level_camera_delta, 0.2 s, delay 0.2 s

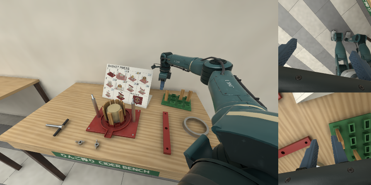R 167 375 629, -1 100 0, 38 0 92, 28. L -459 160 -3, 1 100 0, 89 -1 45, 110. Base. Head -35 34. Camera 551, 0 56 83, 100 0 0

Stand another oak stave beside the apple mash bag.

R549519518500496499500 B500500500
